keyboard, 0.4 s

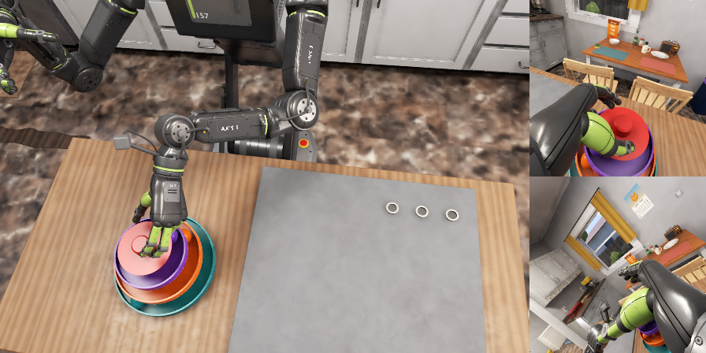R -471 497 504, 92 5 -40, -39 -17 -91, 96, tips 15 -12 123, 21 106 124, 4 106 125, -13 107 122, -28 104 102. L -317 745 247, -62 70 -36, -44 7 90, 68, tips 15 -7 125, 24 -89 126, 6 -91 125, -10 -40 65, -22 -39 59. Base. Camera 939, -8 89 44, 100 9 0

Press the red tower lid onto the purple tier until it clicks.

R> d1 L> d42 r27 w66 e3 j7 z12
